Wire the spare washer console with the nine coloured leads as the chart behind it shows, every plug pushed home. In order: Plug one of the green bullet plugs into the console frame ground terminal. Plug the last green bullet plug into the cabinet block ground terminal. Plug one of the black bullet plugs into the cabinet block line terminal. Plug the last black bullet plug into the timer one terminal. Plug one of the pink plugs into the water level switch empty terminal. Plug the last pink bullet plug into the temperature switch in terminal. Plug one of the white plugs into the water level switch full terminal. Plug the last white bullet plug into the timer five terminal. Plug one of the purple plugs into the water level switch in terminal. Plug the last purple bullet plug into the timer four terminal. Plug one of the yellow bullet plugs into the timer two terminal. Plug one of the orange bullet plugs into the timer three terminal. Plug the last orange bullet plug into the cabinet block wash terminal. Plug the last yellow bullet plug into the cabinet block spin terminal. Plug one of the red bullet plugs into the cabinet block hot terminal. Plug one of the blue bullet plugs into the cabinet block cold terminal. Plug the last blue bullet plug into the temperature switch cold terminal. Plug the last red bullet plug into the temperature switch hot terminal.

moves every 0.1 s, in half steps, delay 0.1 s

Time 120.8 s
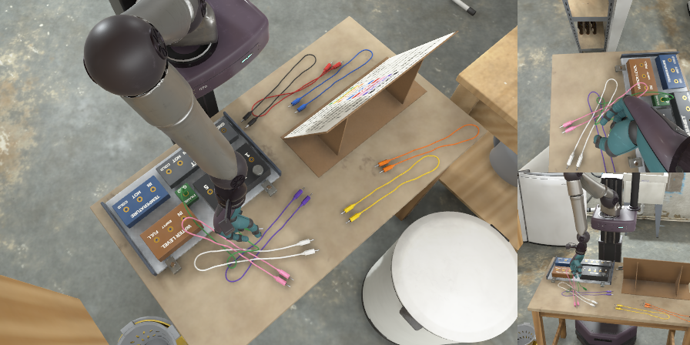C567 R481755321560577478420559488010t515529625i515564625m506543574r490540566l479539559e451615343

R495504511513530465500
R495504511513530465500
R495506511515530464500
R495506511517530466500
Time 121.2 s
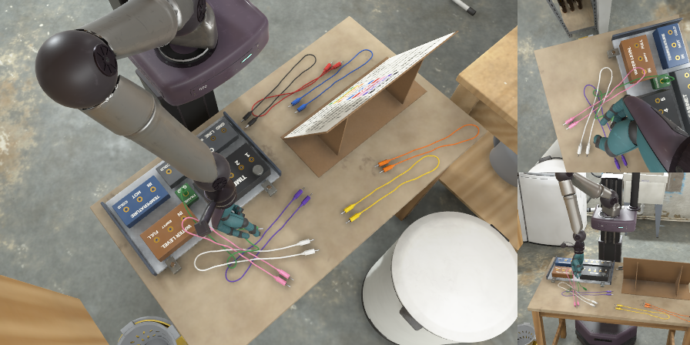C567 R481756322570566472433574506010t515529625i515564625m506543574r490540566l479539559e434620341

R496506509520530468500
R497504510522528469500
R499504512525528469500
R498504513526528470500
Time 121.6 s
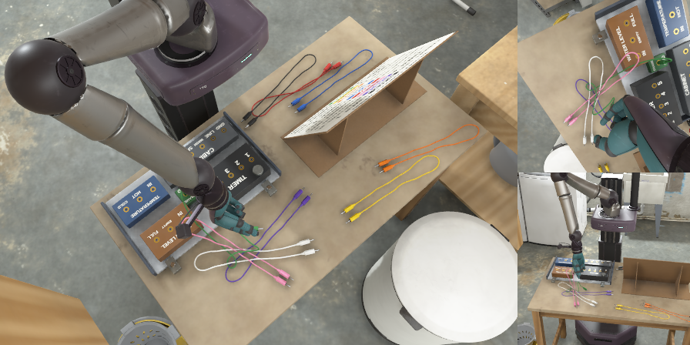C567 R480757323576555466451583526010t515529625i515564625m506543574r490540566l479539559e421624342

R496506512530526472500
R496504512531524473500
R497504510535522475500
R499504512536522477500
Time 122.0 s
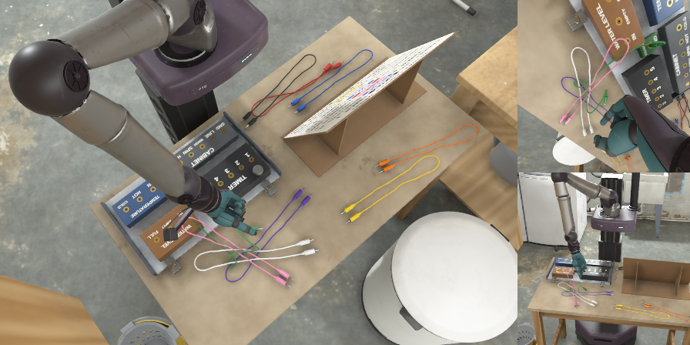C567 R480757325579549463470583547010t515529625i515564625m506543574r490540566l479539559e423624341

R499504512538520481500
R498504513540518482500
R496504512542516486500
R496504512544514487500
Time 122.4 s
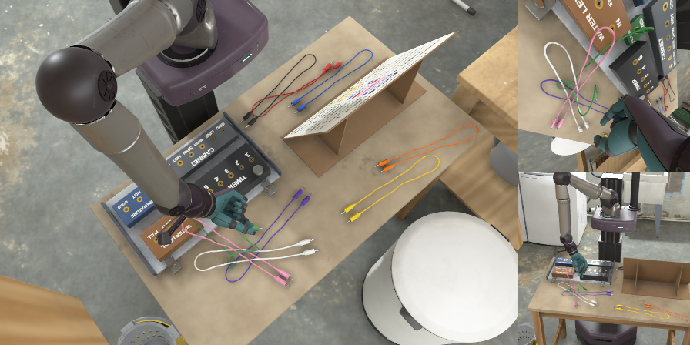C567 R480758327581547465487573567010t515529625i515564625m506543574r490540566l479539559e432624338

R499504512546512491500
R499502512547508496500
R499502512548506502500
R499502512547504506500
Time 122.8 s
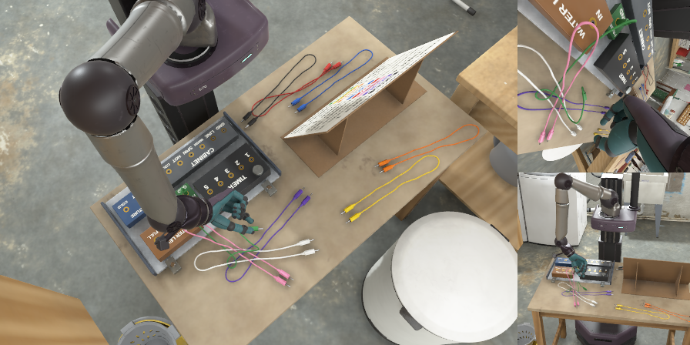C567 R480759329581552472495553585010t515529625i515564625m506543574r490540566l479539559e439628335

R499502512546502511500
R499502512544500517500
R500502510544496521500
R501502508540494526500
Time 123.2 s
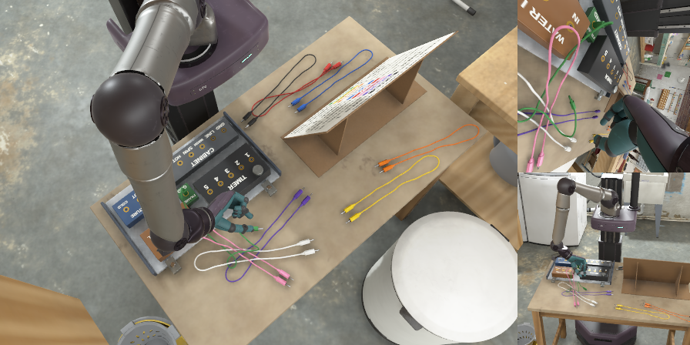C567 R480760331576563487493528596010t515529625i515564625m506543574r490540566l479539559e449631333

R501504508536494528500
R503510507532494530500
R503528507524494525500
R501546506514496518500
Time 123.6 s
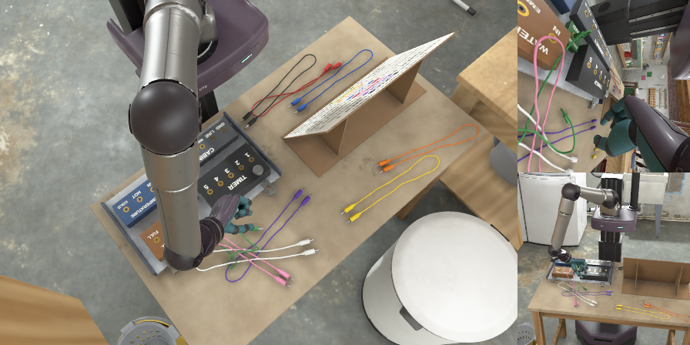C567 R480762333565576505487505599010t515529625i515564625m506543574r490540566l479539559e460635332

R499554504
R498548503
R499530502
R500514503
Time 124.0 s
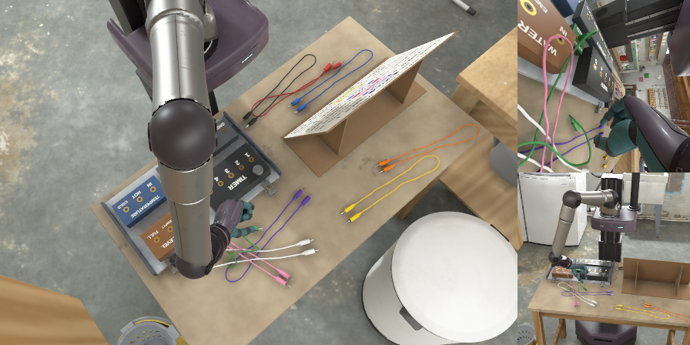C567 R479770333561579509486500599010t515529625i515564625m506543574r490540566l479539559e464644330

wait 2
R499500502
hold
R499506502502498494500
R499518502506494485500
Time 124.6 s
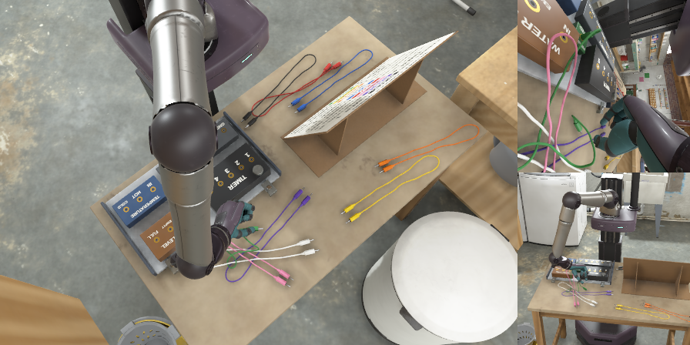C567 R480771333561579509486500599010t515529625i515564625m506543574r490540566l479539559e464645329

R497528500509492474500
R497532498512490469500
R497534498513490468500
R497536500513490468500
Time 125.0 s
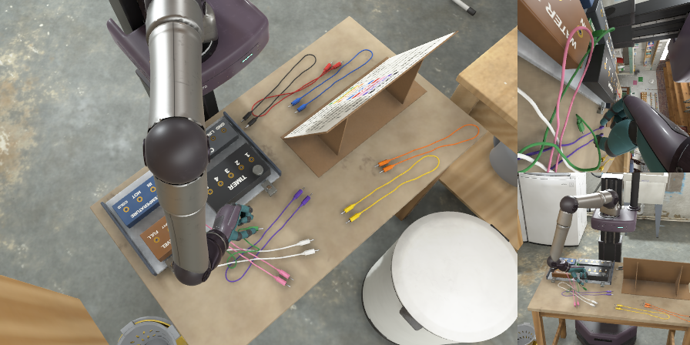C567 R480775333569571515482497598010t515529625i515564625m506543574r490540566l479539559e460653327

R497538500510492473500
R499536502507494483500
R499530502
R500524503
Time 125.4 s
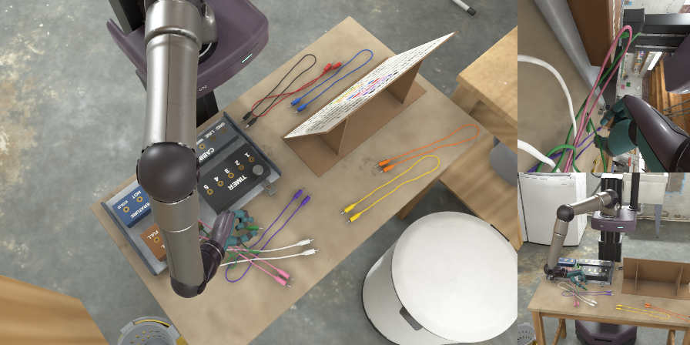C567 R480780333578558523476494597010t515529625i515564625m506543574r490540566l479539559e454667325

R500516503
R500508503
hold
hold
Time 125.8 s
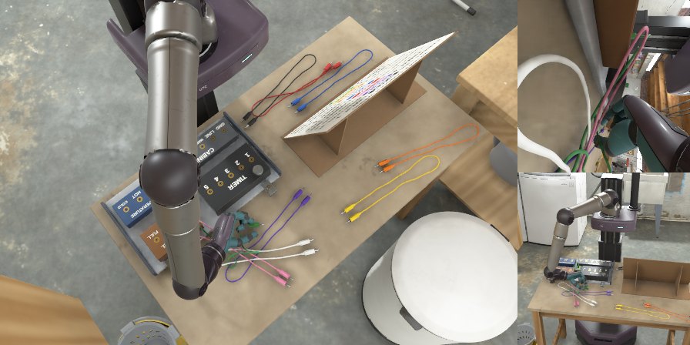C567 R480784334579557524475494597010t515529625i515564625m506543574r490540566l479539559e454671325

hold
hold
hold
hold
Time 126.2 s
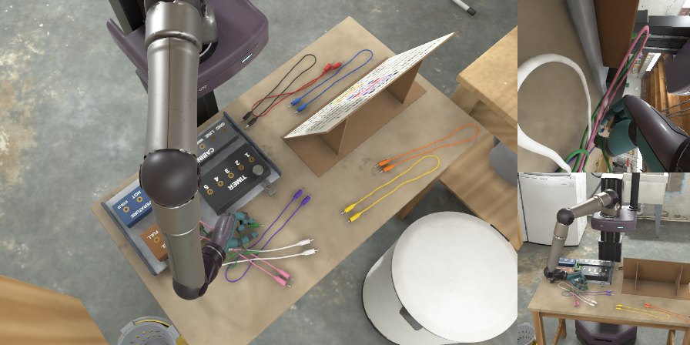C567 R480784333579557524475494597010t515529625i515564625m506543574r490540566l479539559e454671325

R502498501
hold
hold
hold
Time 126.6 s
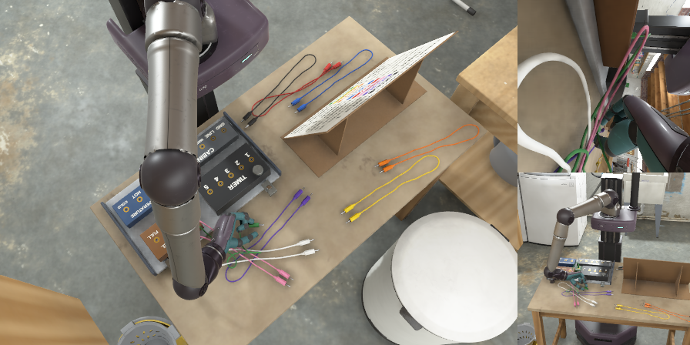C567 R480784333579557524475494597010t515529625i515564625m506543574r490540566l479539559e454671325

hold
hold
R499502502498500499500
R499504502
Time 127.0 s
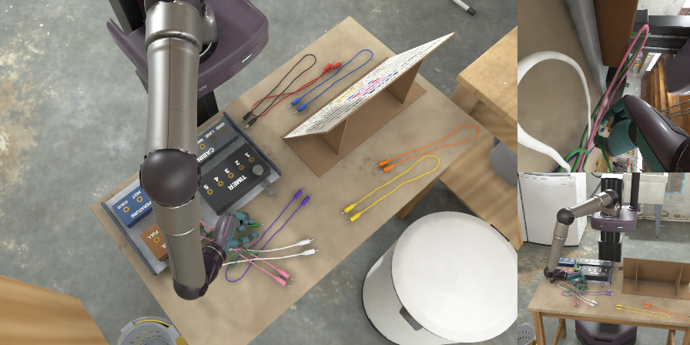C567 R480784333579557524475494597010t515529625i515564625m506543574r490540566l479539559e454671325

R498512503
R500518503
R500520503
R500516503
